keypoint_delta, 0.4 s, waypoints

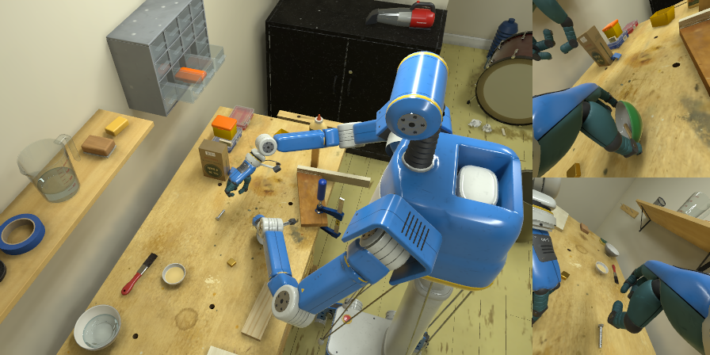R -146 1260 1037, -24 95 -19, -76 -31 -58, 10, tips 18 29 106, 18 65 108, 6 43 74. L -37 1388 950, 13 99 9, 59 -1 -81, 50, tips 15 -3 125, 15 -90 126, 7 -45 63. Base. Camera 1436, -2 75 67, 100 2 0

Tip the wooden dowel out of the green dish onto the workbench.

R500500500t500501500i500500499m500500500 L451509506548477554566477529t500486501i501514500m500500501 B500500500
